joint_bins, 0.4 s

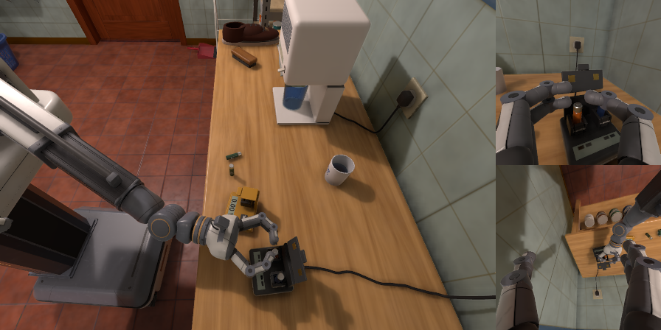R joints 12 135 20 0 -115 -97, 439 -253 338, 34 -7 -94, 9 99 -4, 126, tips 0 -75 146, 12 74 147, -12 74 147. L joints -26 74 171 -133 -23 -134, 800 -127 96, 98 -18 0, -18 -98 0, 16, tips 0 17 128, 12 -17 130, -12 -17 130. Torso joints 626. Camera 738 -251 589, -2 56 -83, 100 6 2

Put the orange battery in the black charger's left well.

128 128 128 128 128 128 255 128 128 128 128 128 128 128 128 128 123 138 84 157 130 98 80 128 138 130 128 119 128 128 119 129 128
